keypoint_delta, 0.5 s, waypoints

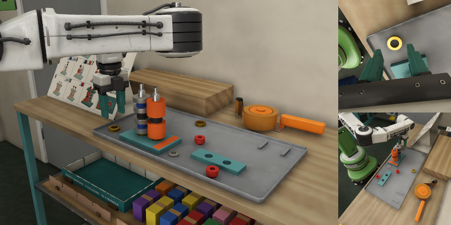R -174 363 935, 0 100 0, 76 0 65, 47. Camera 432, 0 37 93, 100 0 0

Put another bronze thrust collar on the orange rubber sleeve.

R500552500500500501500499501
